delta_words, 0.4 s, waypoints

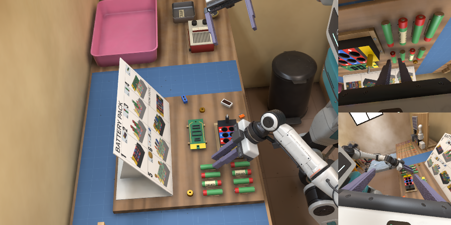R 136 902 1134, 13 41 -90, -91 42 6, 128. L 53 1200 829, -67 74 -2, 3 0 -100, 24. Base. Camera 1266, -7 75 66, 100 9 0

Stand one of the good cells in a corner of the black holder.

R right 0 L down 24 away 2 cw 1 B500500500
